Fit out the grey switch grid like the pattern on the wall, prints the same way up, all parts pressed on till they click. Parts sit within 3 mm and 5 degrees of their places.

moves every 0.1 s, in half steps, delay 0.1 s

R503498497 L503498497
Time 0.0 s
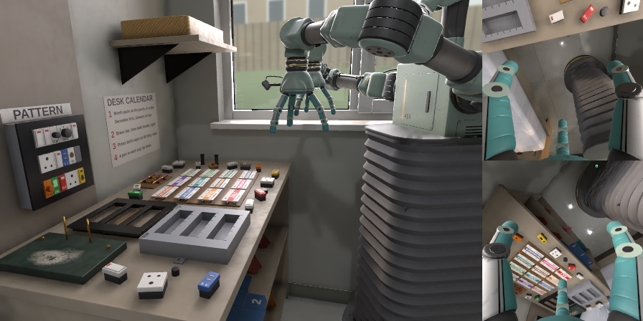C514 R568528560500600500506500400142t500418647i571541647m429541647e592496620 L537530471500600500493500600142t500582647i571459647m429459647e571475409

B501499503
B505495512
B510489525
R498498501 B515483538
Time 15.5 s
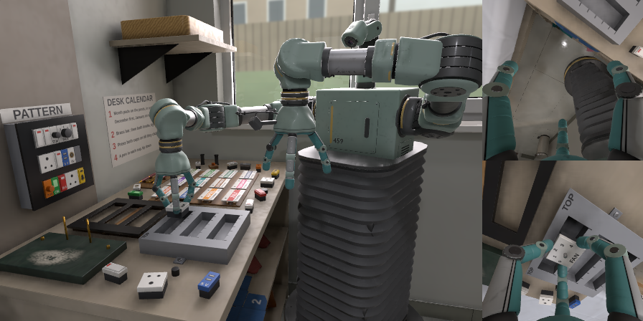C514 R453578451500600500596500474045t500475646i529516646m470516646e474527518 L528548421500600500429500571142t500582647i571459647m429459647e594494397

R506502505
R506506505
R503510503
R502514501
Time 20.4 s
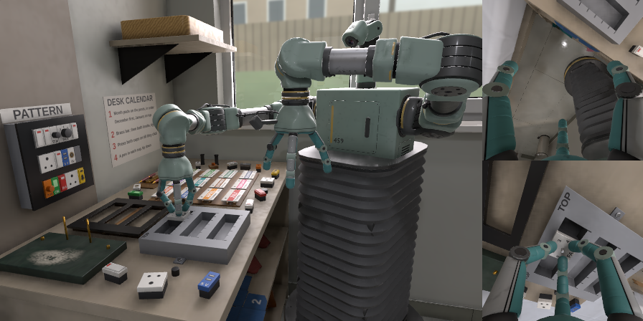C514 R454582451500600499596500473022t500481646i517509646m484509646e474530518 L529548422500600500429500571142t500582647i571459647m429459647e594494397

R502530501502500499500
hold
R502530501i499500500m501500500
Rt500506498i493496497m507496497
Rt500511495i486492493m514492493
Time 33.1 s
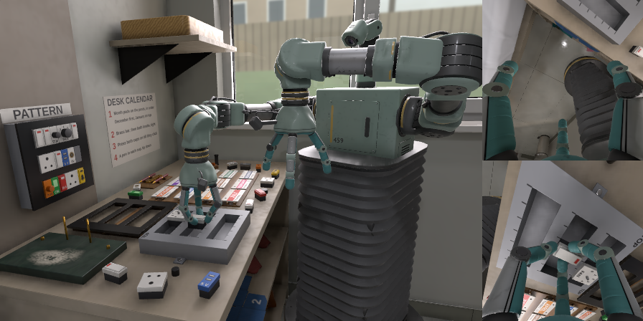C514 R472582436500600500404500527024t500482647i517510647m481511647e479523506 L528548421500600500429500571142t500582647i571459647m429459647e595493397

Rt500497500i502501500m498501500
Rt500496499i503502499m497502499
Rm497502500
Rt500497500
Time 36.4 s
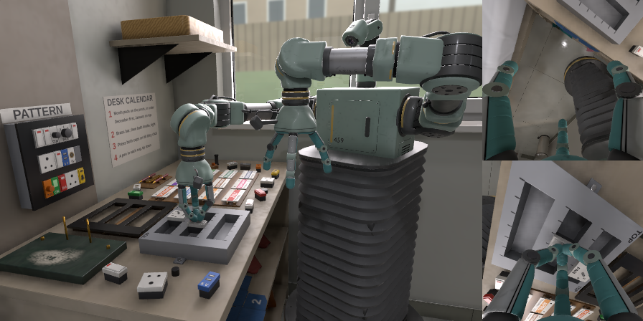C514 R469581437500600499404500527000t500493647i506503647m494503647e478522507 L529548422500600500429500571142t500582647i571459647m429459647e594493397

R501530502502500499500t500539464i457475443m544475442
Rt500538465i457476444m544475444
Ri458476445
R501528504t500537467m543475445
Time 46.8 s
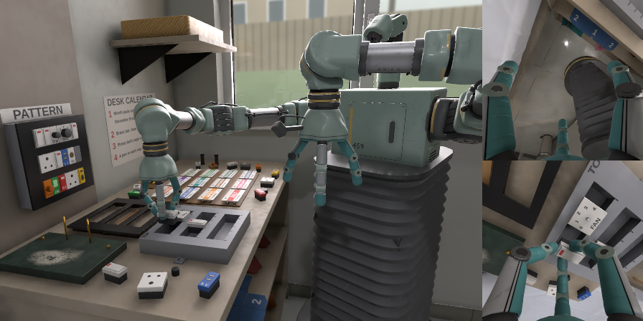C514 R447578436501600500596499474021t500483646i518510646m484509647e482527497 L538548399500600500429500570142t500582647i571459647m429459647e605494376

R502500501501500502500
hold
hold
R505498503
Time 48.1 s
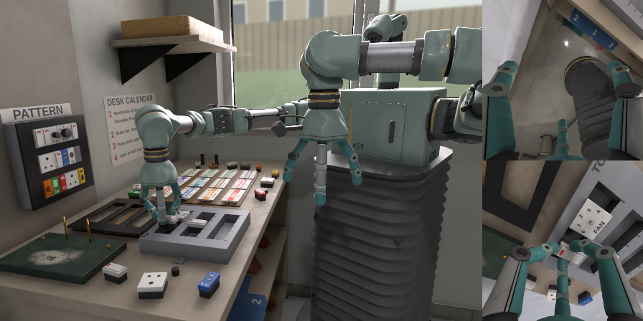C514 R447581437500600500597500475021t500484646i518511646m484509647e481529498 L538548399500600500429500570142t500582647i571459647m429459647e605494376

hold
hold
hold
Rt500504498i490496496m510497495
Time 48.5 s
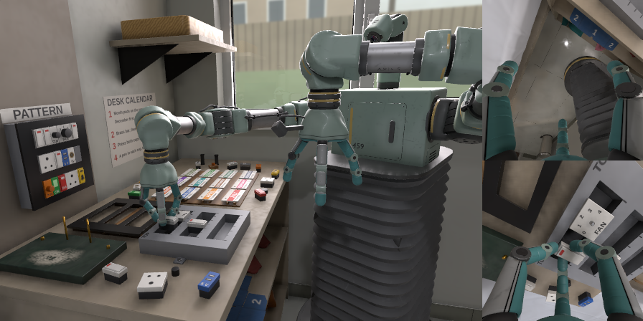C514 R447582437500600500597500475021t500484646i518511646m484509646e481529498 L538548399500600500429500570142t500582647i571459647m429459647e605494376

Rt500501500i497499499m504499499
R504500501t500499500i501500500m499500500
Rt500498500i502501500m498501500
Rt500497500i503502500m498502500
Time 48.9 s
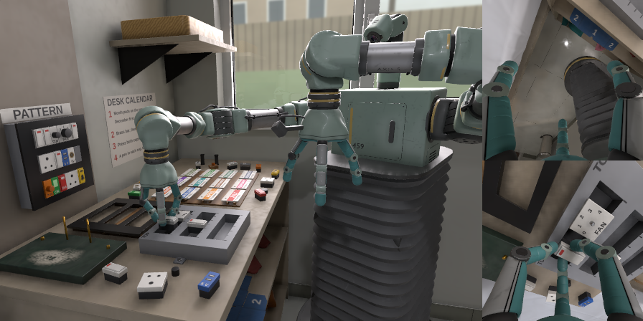C514 R447582437500600500597500475025t500482646i520511647m482509647e481529498 L538548399500600500429500570142t500582647i571459647m429459647e605494376

Rt500496500i503503500m497502500
hold
Rt500497500i500501500m497502500
R502494501t500497500i499499500
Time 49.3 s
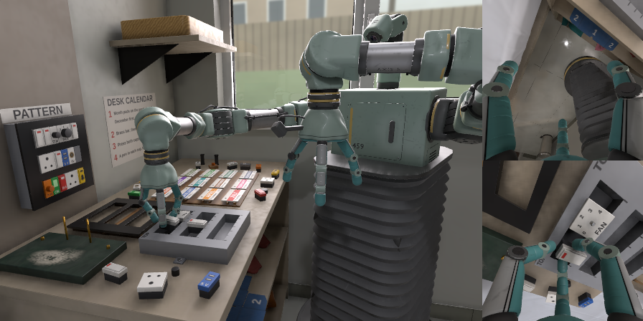C514 R447582437500600500597500475032t500478646i523514647m480511647e481529498 L538548399500600500429500570142t500582647i571459647m429459647e605494376

R502484501m499501500
R502470501t500503501i497498500m504498500
R504462501i496497500
R504462501t500504500i496497500m505497500
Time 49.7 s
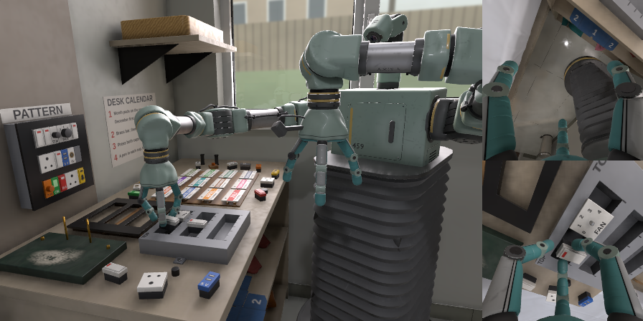C514 R447579437500600500597500475028t500479647i520512647m481511647e481528498 L538548399500600500429500570142t500582647i571459647m429459647e605494376

R510472499t500506500i496497500m505497500
R516484497i495498500m505497500
R521492494t500505500i495498500m505497500
R522496496t500505500i495498500m505497500
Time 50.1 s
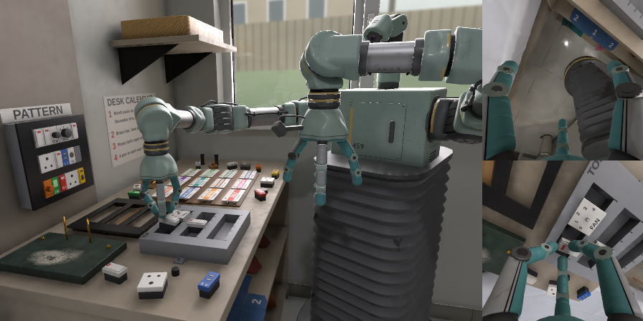C514 R448576436500600500597500475016t500485647i515509647m486508647e481526498 L538548399500600500429500570142t500582647i571459647m429459647e605494376

R518496497t500505500i495497500m505497500
Rt500505500i495497500m505497500
Rt500506500i495497500m505497500
Rt500505500i495497500m505497500
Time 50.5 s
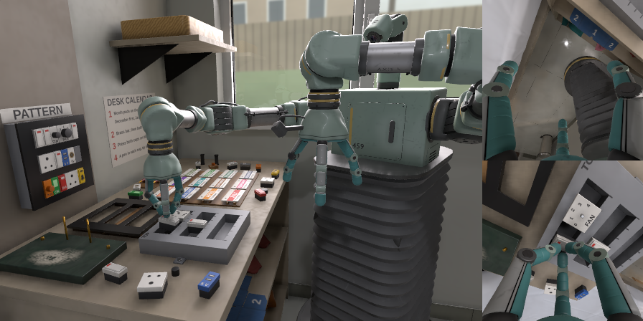C514 R450576436500600500597500475005t500490647i510506647m491505647e481526499 L538548399500600500429500570142t500582647i571459647m429459647e605494376

Rt500505500i495497500m505498500
Rt500505497i494496496m507496496
Rt500506497i494496496m507496496
Rt500506497i494496496m507495495
Rm507496496
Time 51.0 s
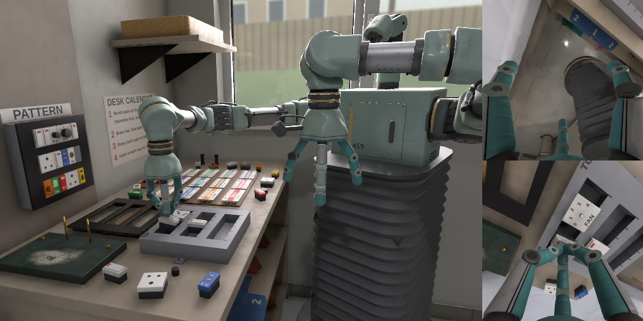C514 R450576436500600500597500475000t500493647i507504647m494504648e481526499 L538548399500600500429500570142t500582647i571459647m429459647e605494376

hold
R502500499
R502510499
R504520501
R504530501t500505497
R504534501
R505542503t500519488i476486482m524486481
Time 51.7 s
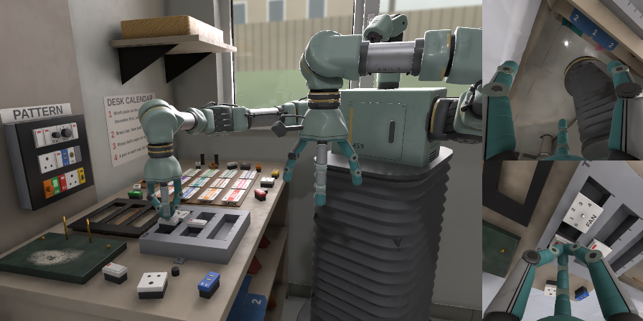C514 R450578435500600500597500475000t500493647i507504647m494504647e481528499 L538548399500600500429500570142t500582647i571459647m429459647e605494376

R504544501t500533475i462478461m538478460
R505540503t500539464i457475445m544475443
Rt500539465i458476446m543475444
Rt500538466i458476447m543475445
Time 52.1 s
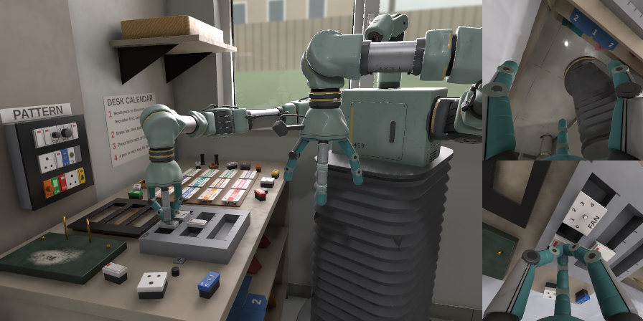C514 R450581435499600499597500475000t500495646i505503646m496503646e481530499 L539548399500600500429500570142t500582647i571459647m429459647e605494376

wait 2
R503514503
R503496503t500537467i459476448m542475447
R503470510t500526479i468481466m533481465
R502448520500502500500t500500495i494496491m506496491
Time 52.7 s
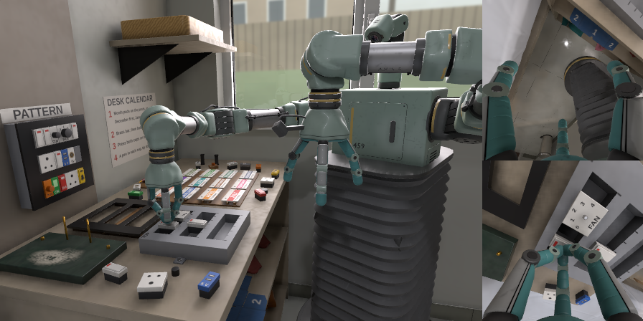C514 R450581435500600500597500475000t500495646i505503646m496503646e481529499 L538549399500600500429500570142t500582647i571459647m429459647e604494376

R502444549500508500500t500480501i516509500m483509500
R501456583498514501500t500478502i519511502m481511502
R501480625500524500500
R498490657500530500500m491505502
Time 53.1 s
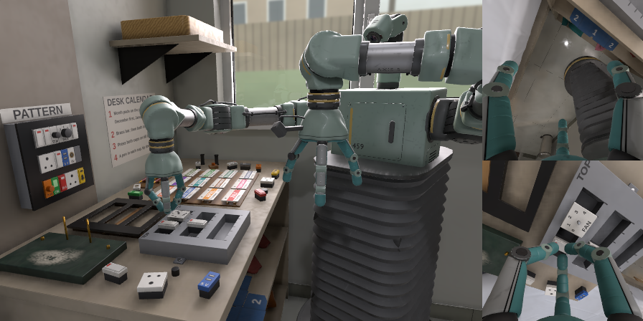C514 R450575443500600500596500471028t500476646i519510646m482510646e478526510 L538548399500600500429500570142t500582647i571459647m429459647e605494376

R496498678500534500500t500498500
R497498688500534500500i501501500e500518671
R498498692500536500500
R498496692502536499500
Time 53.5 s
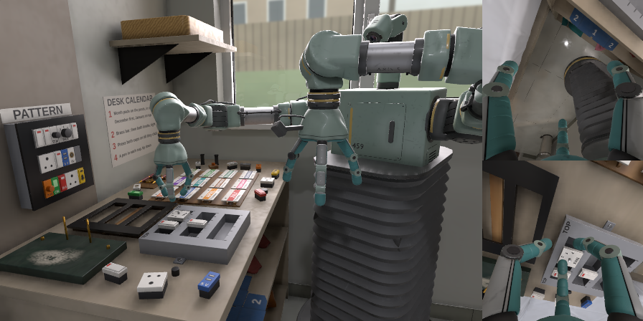C514 R449574469499600499589500454039t500472647i524514647m476513647e477528537 L538548399500600500429500570142t500582647i571459647m429459647e605494376

R498496692501536498500
R498496692501536498500
R498496692501536498500
R496496693500536500500
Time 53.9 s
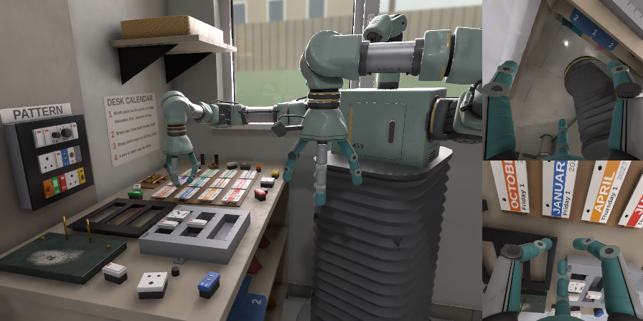C514 R448574499500600500578500438040t500472647i524514647m476513647e484528563 L538548399500600500429500570142t500582647i571459647m429459647e605494376

R496496693500536500500
R496496693500536500500
R498498692502536499500
R498496692502536499500
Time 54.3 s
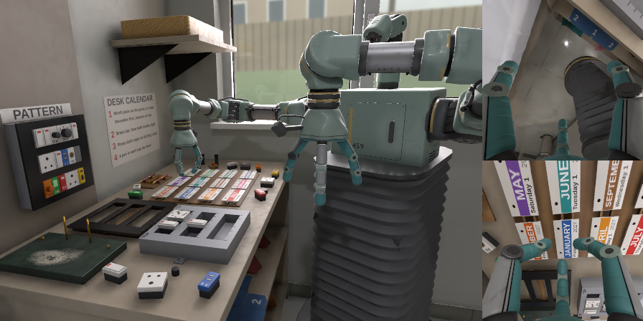C514 R447574529500600499565499424040t500472647i524514647m476513647e496526583 L538548399500600500429500570142t500582647i571459647m429459647e605494376

R498498692502536501500
R498496692501536502500
R496496693501536502500
R497496695500536500500
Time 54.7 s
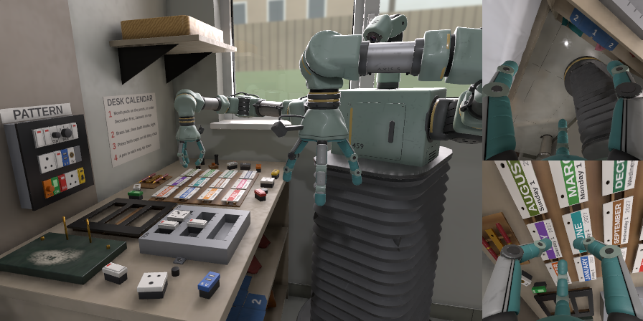C514 R446575558500600500549500413040t500472647i524514647m476513647e508522596 L538548399500600500429500570142t500582647i571459647m429459647e605494376

R496496693500536500500
R498498692502536499500
R497498688502536501500
R498502680502534501500
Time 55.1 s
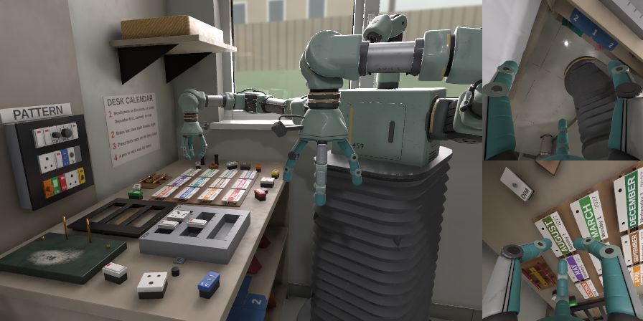C514 R445575592500600499529499404040t500472647i524514647m476513647e515519601 L538548399500600500429500570142t500582647i571459647m429459647e605494376

R499520654501528502500
R501538623501522502500
R502546579502514499500
R502540543
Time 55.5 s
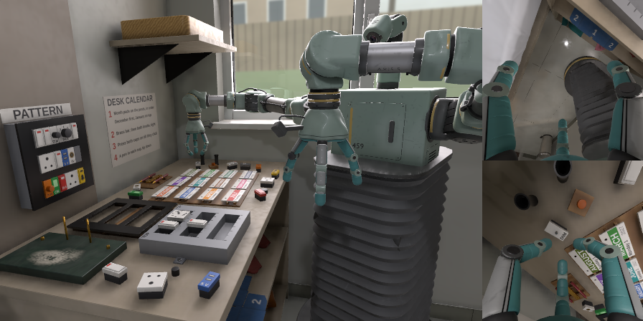C514 R444578612500600499517499401040t500472647i524514647m476513647e514520600 L538548399500600500429500570142t500582647i571459647m429459647e605494376

R503526518502504499500
hold
hold
hold
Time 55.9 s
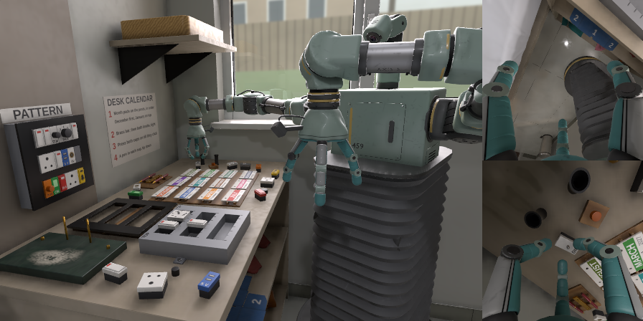C514 R444583615500600500515500401040t500472647i524514647m476513647e513521600 L538548399500600500429500570142t500582647i571459647m429459647e605494376

hold
R502496499
hold
R502498499
R501504498501500502500
R501512496
R501524496
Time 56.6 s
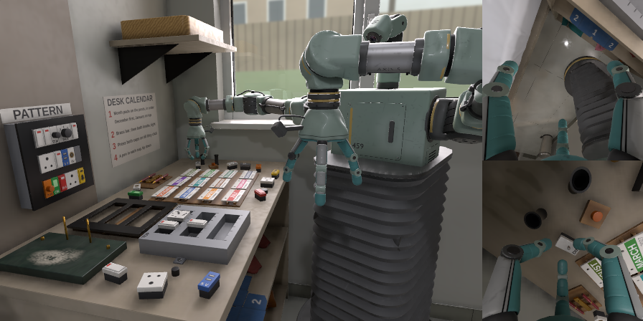C514 R444584615500600500515500401040t500472647i524514647m476513647e513521600 L538548399500600500429500570142t500582647i571459647m429459647e605494376

R501534498
R501532498
R502524499
R504512501
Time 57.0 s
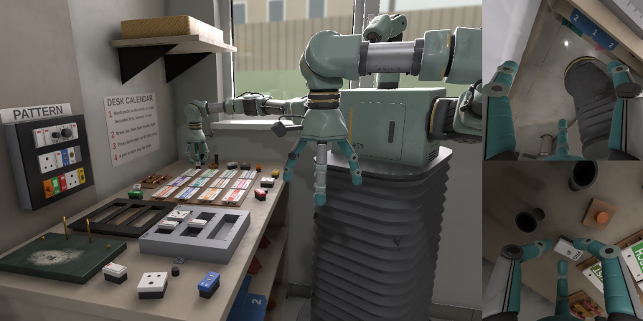C514 R444589615500600500515500401040t500472647i524514647m476513647e513523600 L538548399500600500429500570142t500582647i571459647m429459647e605494376

R504504501
hold
Rt500504500i496498500m505498500
Rt500505500m506497500
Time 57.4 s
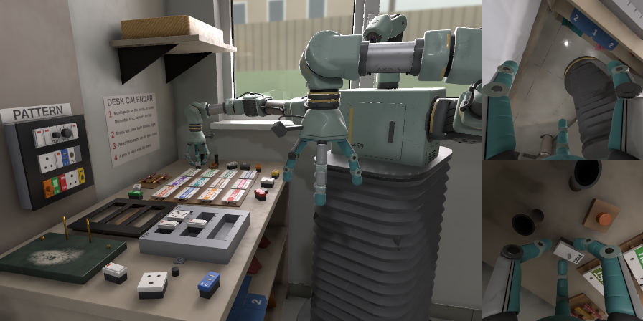C514 R444590615500600500515500401038t500473647i524513647m477513647e513523600 L538548399500600500429500570142t500582647i571459647m429459647e605494376

Rt500505500i496498500
Rt500505500i495497500m506497499
Rt500505500m506497499
Rt500505500i499500500m501499500
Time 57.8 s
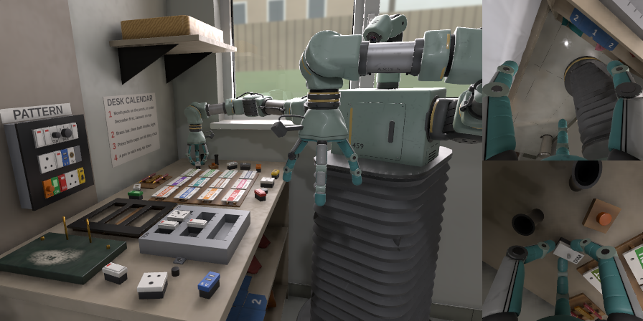C514 R444590615500600500515500401026t500480647i520511647m483510647e513523600 L538548399500600500429500570142t500582647i571459647m429459647e605494376

Rt500503500
Rt500503498i494497497m506497497
Rt500505497i489493495m511494495
Rt500508496i486492494m514493493
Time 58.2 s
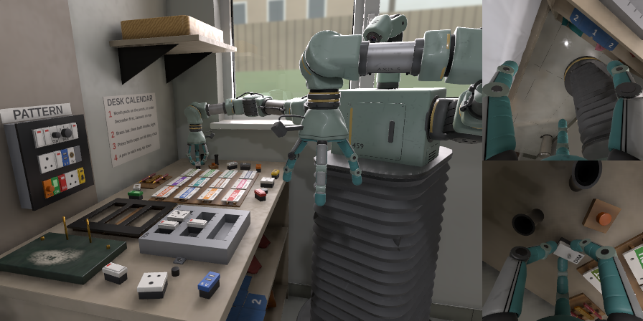C514 R444590615500600500515500401024t500481646i519510647m483509647e513523600 L538548399500600500429500570142t500582647i571459647m429459647e605494376

Rm513494494
hold
Ri488494495
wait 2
R504482499
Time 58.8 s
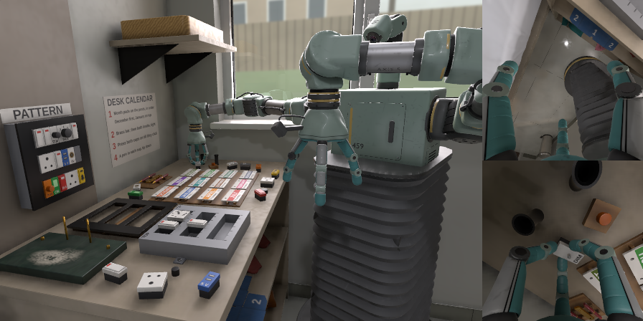C514 R444590615500600500515500401022t500482646i519510647m484509647e513523600 L538548399500600500429500570142t500582647i571459647m429459647e605494376

R503464495e500500500
R504426478500496500500
R505398453500492500500
R506398413500484500500t500507497i487495494m513495494
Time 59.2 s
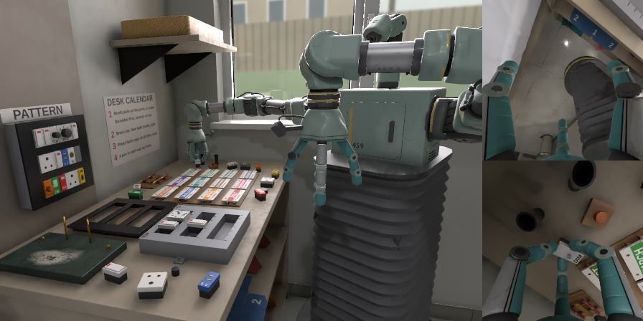C514 R444584614500600500515500401022t500482646i519510647m484509647e514521601 L538548399500600500429500570142t500582647i571459647m429459647e605494376

R507416373500476500500
R508448341500470500500
R508472322500466500500
R509488312500464500500e466516477
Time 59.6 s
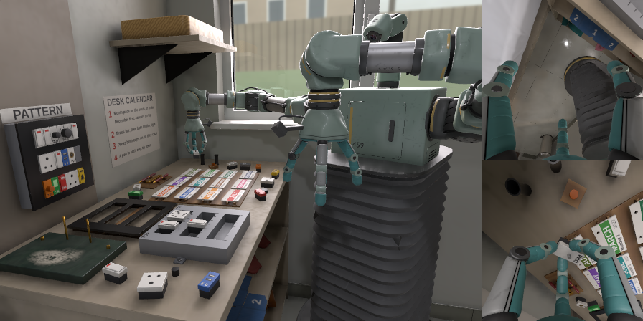C514 R444572595499600500527501404022t500482646i518510647m484509647e515518601 L538548399500600500429500570142t500582647i571459647m429459647e605494376

R508494308500462500500
R510496307498462501500
R510496307498462501500
R510496307498464501500
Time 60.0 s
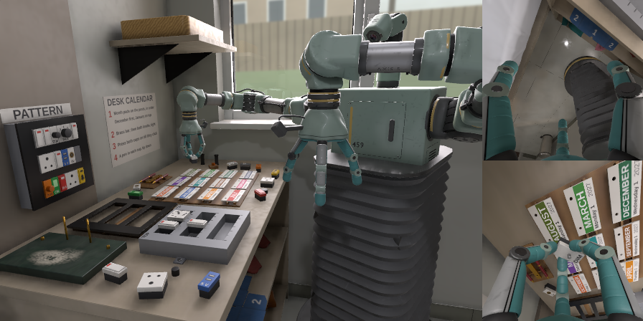C514 R445571565499600501546501411022t500482646i518510647m484509647e507521595 L538548399500600500429500570142t500582647i571459647m429459647e605494376

R510498307499464498500
R508498308499464498500
R508496308499464498500
R508496308498464501500
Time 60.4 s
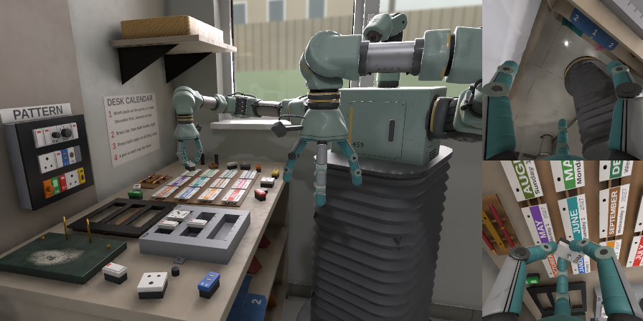C514 R446572536500600501562500422022t500482646i518510647m484509647e495526582 L538548399500600500429500570142t500582647i571459647m429459647e605494376

R510494307498462501500m513496494
R510496307498462501500
R510496307500462500500
R510496307500464500500
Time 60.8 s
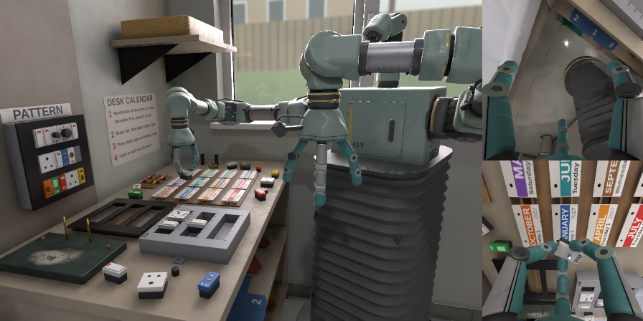C514 R447572506500600500576500436022t500482646i518510647m484509647e483529561 L538548399500600500429500570142t500582647i571459647m429459647e605493376

R510496307500464500500
R510496307498464501500
R511496309499464502500e479480323 Le496504501
R509494312499464502500
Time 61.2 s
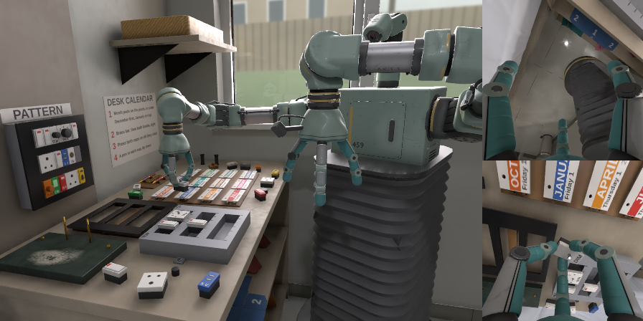C514 R448572476501600500588500452022t500482646i518510647m484509647e477529535 L538548399500600500429500570142t500582647i571459647m429459647e605493376

R508496322499466502500
R508502348499470502500
R507512381498476501500
R505520426
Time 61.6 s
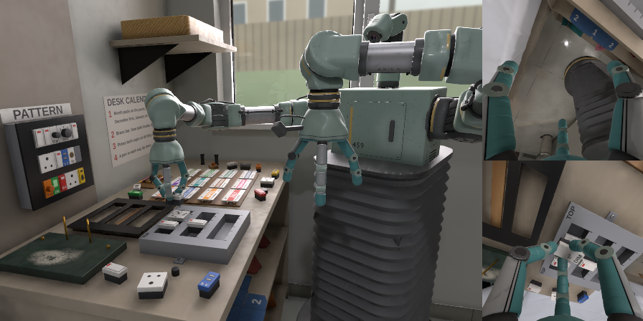C514 R449572449500600500595500468022t500482646i518510647m484509647e478526511 L538548399500600500429500570142t500582647i571459647m429459647e605494376

R505524459500492500500
R504520484
hold
R504504499499500502500
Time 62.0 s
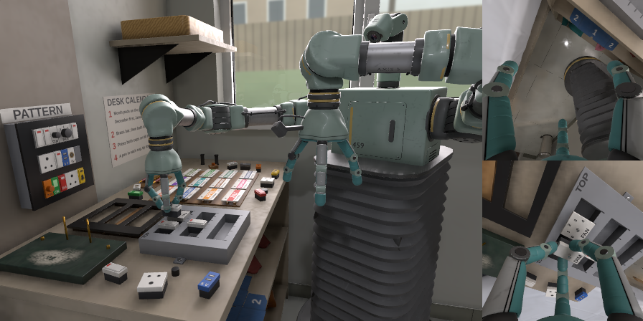C514 R449576442501600500596500473022t500482646i518510647m484509647e479527505 L538548399500600500429500570142t500582647i571459647m429459647e605493376

hold
hold
R502496501500500500500
Rt500506498i487496495m514496494
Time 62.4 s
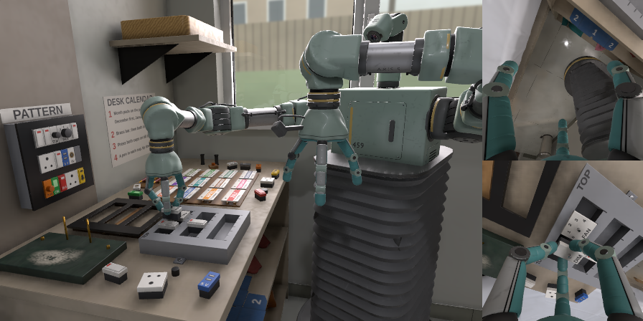C514 R449576442500600500596500473022t500482646i518510647m484509647e479528506 L538548399500600500429500570142t500582647i571459647m429459647e605493376

hold
hold
R505498503
R505502503500502500500
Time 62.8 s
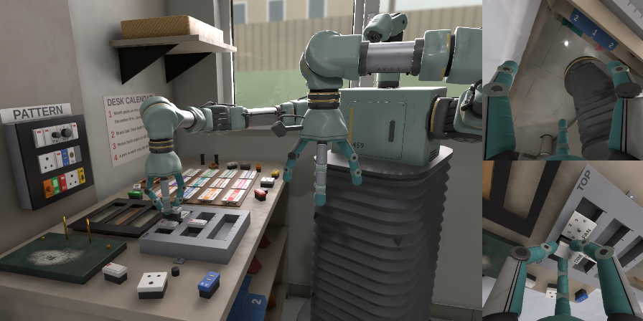C514 R449576442500600500596500473022t500482646i519510647m484510647e479527506 L538548399500600500429500570142t500582647i571459647m429459647e605494376

R503506503
R503510503
R502514501
R502516501
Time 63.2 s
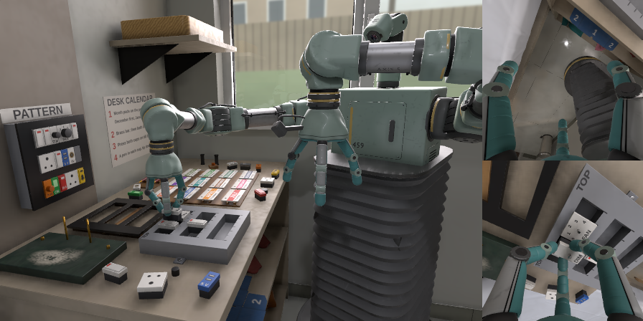C514 R449578442500600500596500472022t500482646i519510647m484510647e479529506 L538548399500600500429500570142t500582647i571459647m429459647e605494376

R502516501
R502514501
R504510501
R504504501
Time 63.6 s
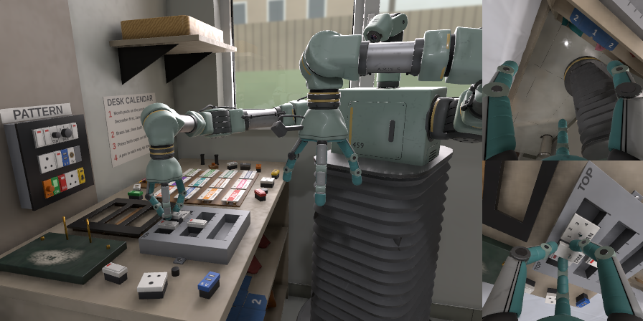C514 R449581442500600500596500472022t500482646i519510647m484510647e479530506 L538548399500600500429500570142t500582647i571459647m429459647e605494376

hold
hold
hold
Rt500504499i489497496m510497496
Rt500501500i496499499m504499499
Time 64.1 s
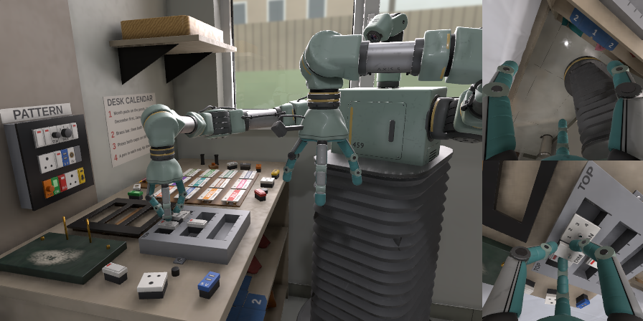C514 R449581442500600500596500472023t500482646i519510647m484509647e479531506 L538548399500600500429500570142t500582647i571459647m429459647e605494376

Rt500499500i501500500m499500500
Rt500498500i502501500m498501500
Rt500497500i502502500m497502500
Rt500496499i503502499m496503500
